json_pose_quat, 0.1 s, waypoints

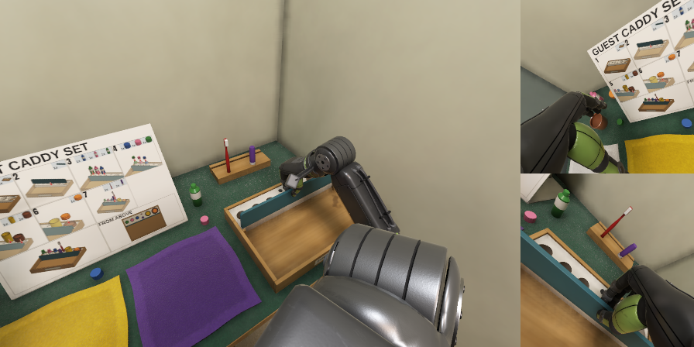R 302 -508 97, 1 -10 -99, 97 -25 4, 4, tips 15 36 125, 21 55 126, 5 55 125, -13 53 121, -27 55 109. L 557 90 238, 0 0 -100, -100 0 0, 96, tips 15 12 123, 21 -106 124, 4 -106 125, -13 -107 122, -28 -104 102. Base. Head -52 40. Camera 74 -69 572, 47 -60 -64, -79 -62 0
{"right": {"position": [0.302, -0.508, 0.097], "rotation": [0.045, 0.790, 0.610, -0.026], "gripper": 0.004, "thumb": [0.015, 0.036, 0.125], "index": [0.021, 0.055, 0.126], "middle": [0.005, 0.055, 0.125], "ring": [-0.013, 0.053, 0.121], "little": [-0.027, 0.055, 0.109]}, "left": {"position": [0.557, 0.090, 0.238], "rotation": [0.000, 0.707, -0.707, -0.002], "gripper": 0.096, "thumb": [0.015, 0.012, 0.123], "index": [0.021, -0.106, 0.124], "middle": [0.004, -0.106, 0.125], "ring": [-0.013, -0.107, 0.122], "little": [-0.028, -0.104, 0.102]}, "base": [0.000, 0.000, 0.000], "head": [-0.908, 0.699]}

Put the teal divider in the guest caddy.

{"right": {"position": [0.301, -0.508, 0.094], "gripper": 0.000, "thumb": [0.017, 0.049, 0.120], "index": [0.020, 0.044, 0.121], "middle": [0.005, 0.054, 0.124], "ring": [-0.012, 0.052, 0.121]}, "left": {"rotation": [0.000, 0.707, -0.707, -0.001]}, "head": [-0.896, 0.698]}
